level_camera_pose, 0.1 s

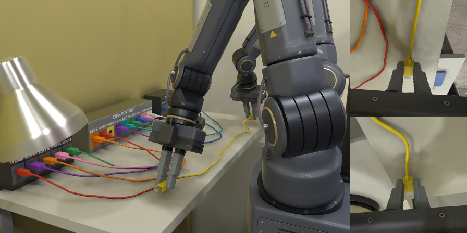R 278 311 1236, 24 91 35, -83 1 55, 15. L -19 313 676, -25 91 -34, 81 -1 -59, 15. Base. Camera 345, 0 25 97, 100 0 0
R569578559524591535417501555015 L495578419475591466581499441015 B500500500

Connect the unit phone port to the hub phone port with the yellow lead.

R565573561518591538409501541000 L493573424471591469573500431000
